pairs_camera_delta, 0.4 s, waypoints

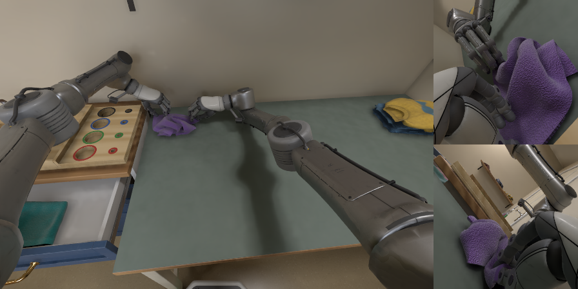R -97 -116 797, -62 39 67, -78 -22 -59, 0, tips 19 50 131, 26 61 136, 7 60 135, -11 55 131. L -256 -137 822, 10 53 84, -99 1 11, 23, tips 15 -31 134, 25 -70 135, 7 -70 135, -12 -71 131. Base. Head 0 46. Camera 1305, 0 -69 -72

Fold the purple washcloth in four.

R: position x=+0 y=+0 z=+0 thumb thumb_x=+3 thumb_y=+29 thumb_z=-17 index index_x=-4 index_y=-21 index_z=-10 middle middle_x=-1 middle_y=-10 middle_z=-5 ring ring_x=+0 ring_y=+0 ring_z=+0 | L: position x=+0 y=+2 z=+2 rotation rx=+0.0 ry=+0.0 rz=+0.1 grip=+14 thumb thumb_x=-2 thumb_y=+7 thumb_z=-1 index index_x=+0 index_y=-7 index_z=+0 middle middle_x=+0 middle_y=-7 middle_z=+0 ring ring_x=+0 ring_y=-7 ring_z=+0 | base forward=+0 left=+0 turn_left=+0.0
